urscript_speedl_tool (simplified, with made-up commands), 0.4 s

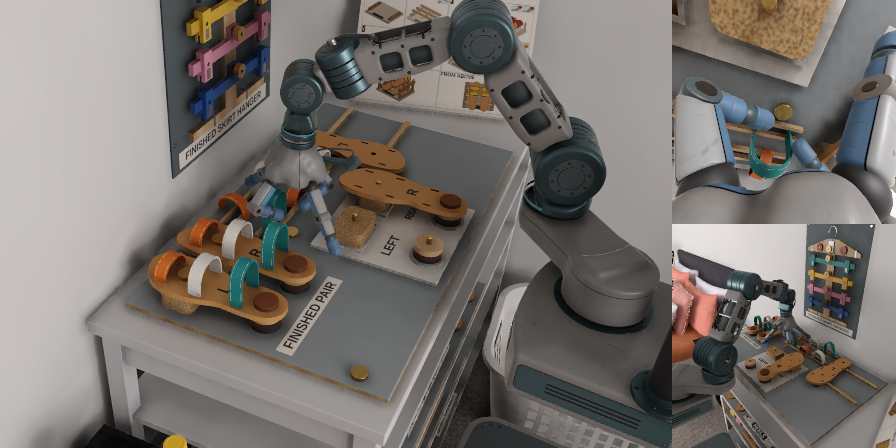R -30 837 1151, -5 100 -3, -77 -6 -64, 36, tips 0 -28 127, 124 0 138, 0 27 128, -124 0 138. Base. Camera 876, 4 59 81, 100 -6 0

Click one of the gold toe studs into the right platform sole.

speedl(in_tool([-0.001, -0.002, 0.014, 0.00, 0.00, -0.01]), a=5)
rq_move(198)
set_thumb([0.000, 0.000, 0.000])
set_index([0.000, 0.000, 0.000])
set_middle([0.000, 0.000, 0.000])
set_ring([0.000, 0.000, 0.000])
set_base([0.000, 0.000, 0.000])
